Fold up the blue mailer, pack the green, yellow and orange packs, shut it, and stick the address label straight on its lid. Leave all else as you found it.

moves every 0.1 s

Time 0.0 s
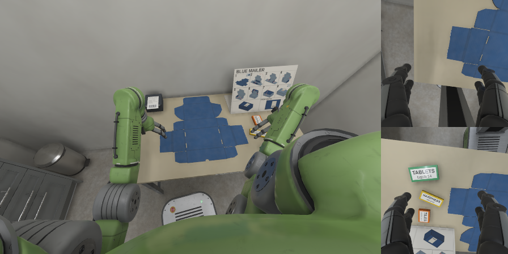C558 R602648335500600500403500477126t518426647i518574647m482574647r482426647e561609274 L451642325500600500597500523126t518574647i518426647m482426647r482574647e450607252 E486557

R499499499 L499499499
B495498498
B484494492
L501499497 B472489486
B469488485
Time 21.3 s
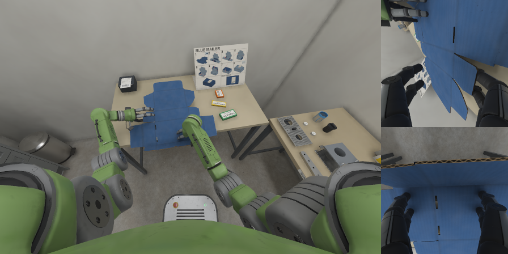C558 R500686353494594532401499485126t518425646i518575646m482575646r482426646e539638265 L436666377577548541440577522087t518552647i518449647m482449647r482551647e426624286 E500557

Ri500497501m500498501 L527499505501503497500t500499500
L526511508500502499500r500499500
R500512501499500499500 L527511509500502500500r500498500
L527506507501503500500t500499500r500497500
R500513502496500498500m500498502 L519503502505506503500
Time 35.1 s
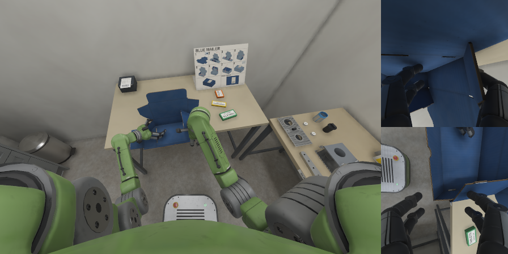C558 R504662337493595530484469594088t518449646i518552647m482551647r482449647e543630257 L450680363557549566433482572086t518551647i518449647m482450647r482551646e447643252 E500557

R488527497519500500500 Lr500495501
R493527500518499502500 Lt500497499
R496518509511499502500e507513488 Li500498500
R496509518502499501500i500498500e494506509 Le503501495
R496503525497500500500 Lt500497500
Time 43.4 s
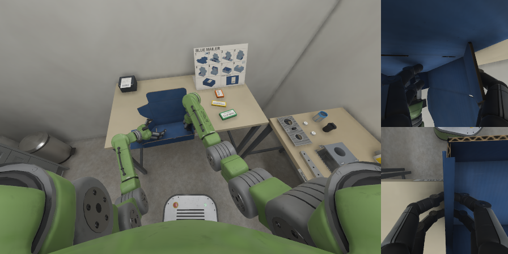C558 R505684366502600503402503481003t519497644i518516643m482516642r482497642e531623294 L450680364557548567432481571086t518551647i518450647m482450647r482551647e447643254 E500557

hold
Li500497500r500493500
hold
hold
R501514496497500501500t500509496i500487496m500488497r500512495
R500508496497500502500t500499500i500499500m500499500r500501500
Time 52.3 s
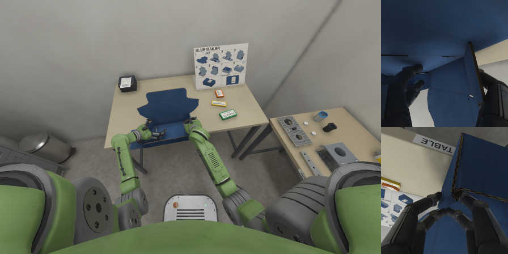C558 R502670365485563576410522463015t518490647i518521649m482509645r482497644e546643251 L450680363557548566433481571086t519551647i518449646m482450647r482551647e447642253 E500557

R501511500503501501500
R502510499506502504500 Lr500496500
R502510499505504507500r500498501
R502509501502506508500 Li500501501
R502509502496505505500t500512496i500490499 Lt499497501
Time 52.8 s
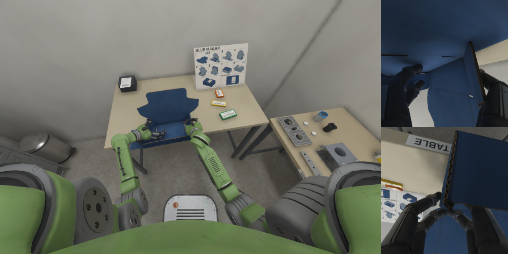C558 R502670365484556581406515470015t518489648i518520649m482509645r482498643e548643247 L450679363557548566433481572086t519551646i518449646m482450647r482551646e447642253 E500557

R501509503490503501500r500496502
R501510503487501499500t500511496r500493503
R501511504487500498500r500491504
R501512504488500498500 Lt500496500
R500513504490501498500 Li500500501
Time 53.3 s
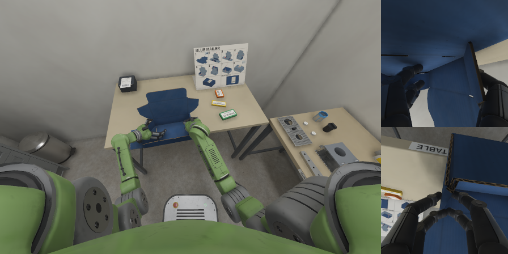C558 R502670366486570570406512469015t518489648i518520650m482510646r482499641e545642254 L450680363557548566433481571086t518551647i518450647m482450647r482551646e447642253 E500557

R500514503493501498500
hold
Rr500497504
Ri500490498r500498503 Lt500496501r500496501
Rr500499503
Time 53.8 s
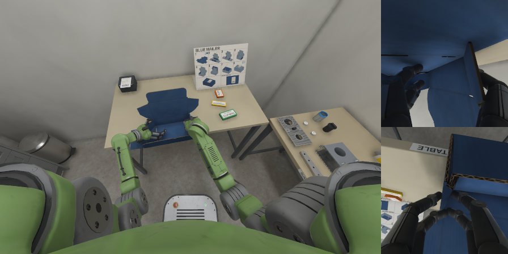C558 R502670366487571569405512470014t518489648i518520651m482510646r482499640e544641256 L450679363557548566433481571086t518551647i518450647m482450647r482551646e447642253 E500557

Rr500500503
Rt499510496i500489498
Ri500495497r500500503 Lr500495500
Ri500486495r500500503 Lt501496500
hold
hold
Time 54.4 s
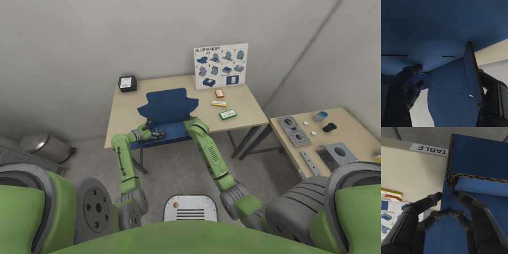C558 R502670366487571569405512470014t517490648i518520650m482511646r482500640e544641256 L450679363557548567432481571086t519551647i518449647m482450647r482551647e447642253 E500557

Li500499500
Rr500498504
Lt499497499
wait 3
R501514501498500500500t501504499i500490497m500496501r500493507
R502515501499501501500
R502516501500501501500m500495500 Lt500497501r500496500
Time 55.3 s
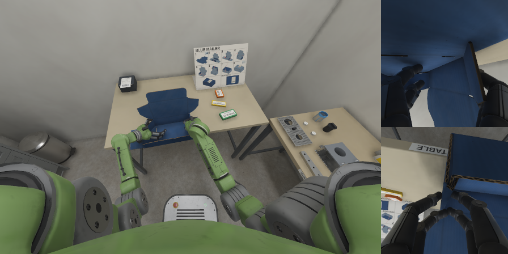C558 R502670366486570570405511470014t518489649i518519650m482511648r482501641e544641255 L450679363557548567432481571086t518551646i518449646m482450647r482551647e447642253 E500557

R501516501500500500500m500493499r500494506
R501516501
Ri500491497m500493498r500495505
Rt500511495i500482493m500486494r500499502 Li500499501
Rt500523488i500465482m500469482r500514492
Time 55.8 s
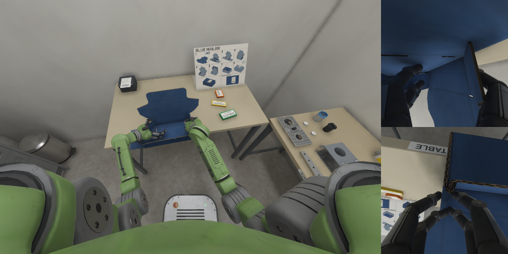C558 R502670366486567572405511471013t518489649i518518649m482511649r482501642e545642254 L450679364557548567432481571086t518551647i518449646m482450647r482551647e447642253 E500557

Rt500533479i500452468m500456468r500527481
Rt500535477i500451465m500454464r500530478
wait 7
Lt500497500
hold
hold
R501517500497500499500 Lr500497500
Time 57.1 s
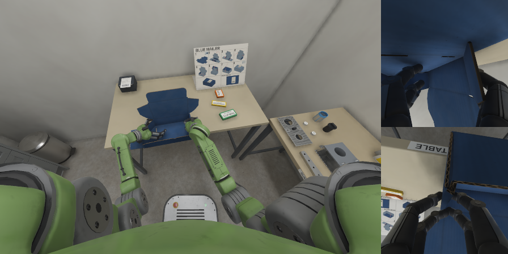C558 R502670366486567573405511471007t518491647i518515648m482509648r482501640e545642253 L450679363557548567433481571086t519551647i518449647m482450647r482551646e447642253 E500557

R501519500498500500500
R501521500499500500500
R501522500
R501524499498500499500
R502525500
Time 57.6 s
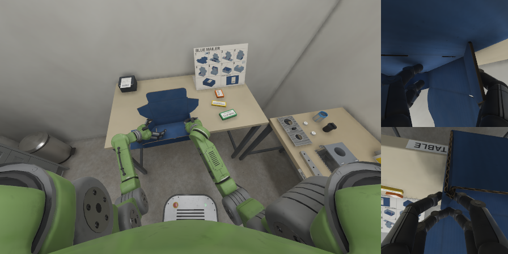C558 R502670366485564575405511471007t518491647i518514647m482509648r482501640e546642252 L450680364557548567433481571086t519551647i518450647m482450647r482551646e447643254 E500557

R502526500497500499500
R502528499 Li500498500
R502529499 Lr500496501
R502530499
Lt499496500
Lr500495500
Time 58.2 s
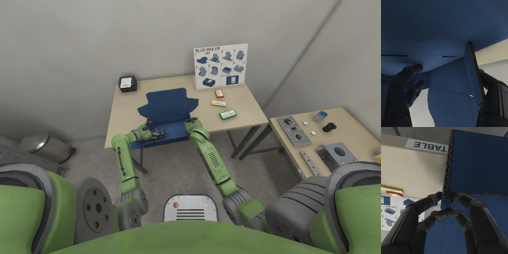C558 R502670367485563576405512472006t518491647i518514647m482509648r482501641e546643252 L450680364557548567432481571086t518551647i518450647m482450647r482552647e447643254 E500557

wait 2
R502525499497500499500 Lt500496500i500497500r500495500
R502521498499500500500
R501516498501500500500
R501511498501500500500
R501507499501500501500
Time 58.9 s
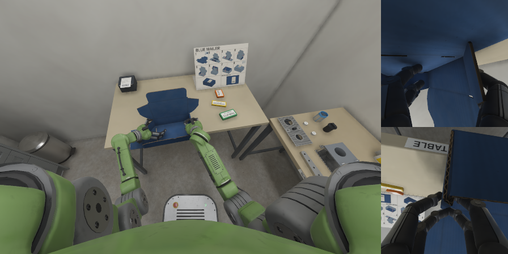C558 R502670365484560579405512472006t518491647i518514647m482509648r482501641e547643249 L450679363557548567432481571086t518550646i518448646m482450647r482550646e447642253 E500557

R501504499501500501500 Lt500497500i500499501
R501503499
R501502499501500500500 Lt500498500r500498501
hold
Li500500501
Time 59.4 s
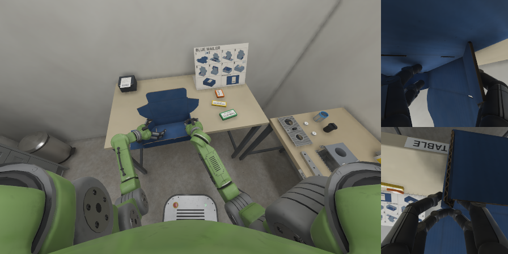C558 R503670365484558580405512472006t518492647i518514647m482508648r482500642e548643247 L450679363557548567432481571086t518550646i518448646m482450647r482550647e447642252 E500557

Lr500498500
Lt501499500
Rt501531481i500456471m500458469r500528480 Li500501501r500498500
R501502500499502502500t501525486i500463479m500465477r500521487 Lr500499500
R501502500499503504500t500521489i500469484m500471483r500515492
R501502500499503505500t500518491i500473487m500475486r500511494
R501502500499503504500t500516493i500476489m500478488r500509496 Lt499499501
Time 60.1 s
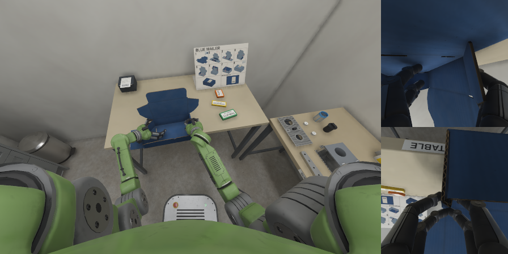C558 R503670365484558580403508475007t518491647i518514648m482509648r482500642e548643247 L450679363557548566433481571086t519551646i518448646m482450647r482550647e447642252 E500557

R500504500497502502500t501515494i500478491m500480490r500506498
R499506501495501500500t501514494i500480492m500482491r500505499 Lr500499500
R499509501494501500500t501514494i500482492m500483492r500504499 Li500501501
R500513501494500499500t500513494i500483493m500484492r500503500
R500516501493500499500m500485492r500502500
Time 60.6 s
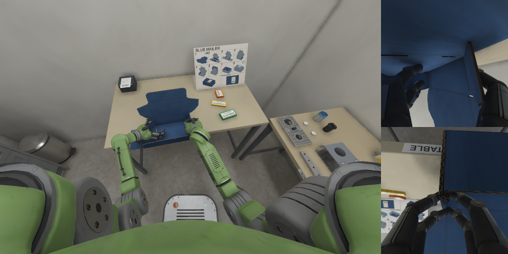C558 R502670366485562577403505476008t518490648i518514648m482509648r482500641e547643250 L450680363557548566433481571086t518552647i518450647m482450647r482552646e447642253 E500557

R500520501493500499500t501512495i500484493m500485493r500502501 Lt500498500i500500501
R500523502493500498500t501512495
R500526501493500498500r500501502 Lr500497500
R500528501493500498500i500485494m500485494 Li500499501
R500530501493500498500 Lr500496501
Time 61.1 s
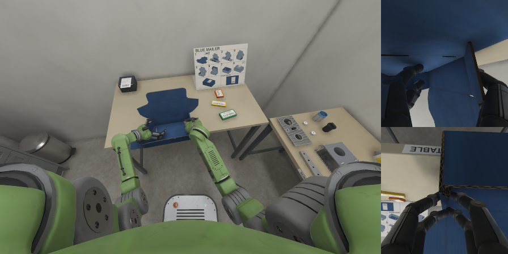C558 R502670367485565574403504477008t518490648i518514648m482510648r482500639e545642253 L450680364557548566433481572086t518552647i518451647m482450647r482553646e447643254 E500557

Lt500496500i500498501r500495501
Rr500500504 Lt500496499
Li500497500r500494500
hold
Lt500496500r500494500
R500529500 Lt500496500i500497500
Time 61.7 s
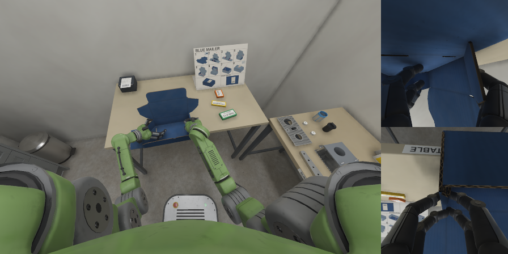C558 R502670367485566574403504477008t518490648i518514648m482510648r482500639e545642254 L450680364557548566433481572086t518552646i518450647m482450647r482552646e447643254 E500557

R500524500496499499500
R500519500498499499500 Lt500495500i500497500r500494500
R501513499500500499500 L501509500500500503500
R501507499502500500500 L501510500499500503500t500496501
R501505499503500500500 L501510500498500503500
